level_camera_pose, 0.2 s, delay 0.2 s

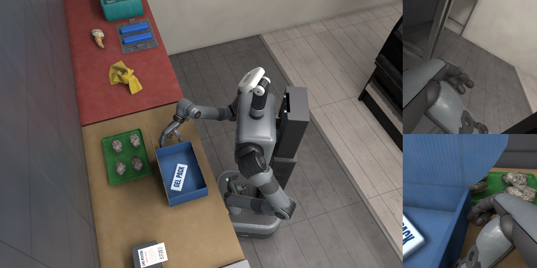R -183 1475 917, 14 79 -60, -98 0 -22, 75, tips 17 1 123, 28 93 125, 6 93 125, -13 40 67. L 203 1809 866, 66 46 59, 70 -10 -71, 65, tips 17 -6 124, 27 -87 125, 6 -87 124, -13 -40 67. Base. Camera 2343, -2 83 56, 100 2 0
R454869479514579440402500478075t500500500i500500500m500500500r500500500 L551952467566546559570490429065t500500500i500500500m500500500r500500500 B500500500

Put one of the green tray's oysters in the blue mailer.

R459869464514579440402500478075 L551952467566546559570490429066m500501500
